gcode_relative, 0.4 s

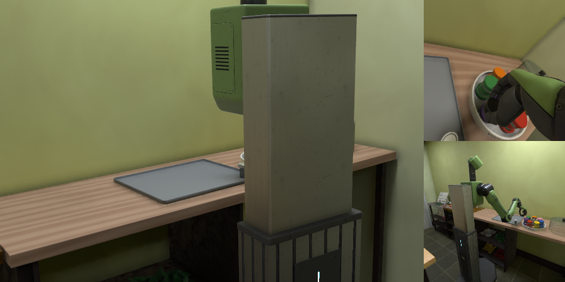R 530 -345 135, 0 -1 -100, 75 -67 0, 29, tips 15 25 124, 24 68 125, 5 69 125, -10 42 56. Base. Camera -904 696 496, 84 -50 -21, -52 -85 -3

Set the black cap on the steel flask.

G91 G1 X28.0 Y-83.0 Z30.3 A-0.1 B-0.2 C-14.8 S14.4
